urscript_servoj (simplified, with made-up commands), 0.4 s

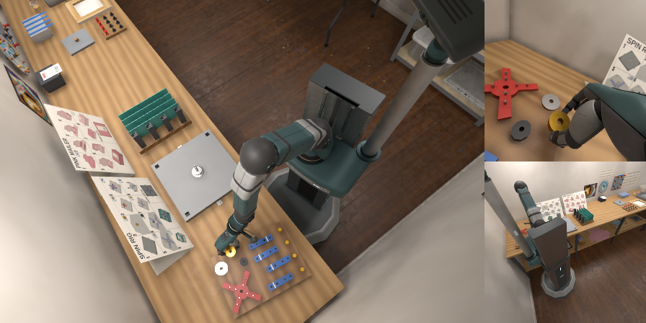R joints 6 45 127 -32 24, 539 -25 872, 11 23 -97, 90 -43 0, 25, tips 15 17 124, 15 69 125, 6 45 63. Torso joints 720. Base. Camera 568 196 2100, -27 -33 -90, -65 75 -8
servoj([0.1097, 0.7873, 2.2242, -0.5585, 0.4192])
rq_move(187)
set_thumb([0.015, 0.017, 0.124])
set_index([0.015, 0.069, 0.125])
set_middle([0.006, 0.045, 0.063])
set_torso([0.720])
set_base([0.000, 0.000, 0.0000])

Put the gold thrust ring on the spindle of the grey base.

servoj([0.1094, 0.7667, 2.2323, -0.5466, 0.4194])
rq_move(228)
set_thumb([0.017, 0.033, 0.122])
set_index([0.018, 0.053, 0.121])
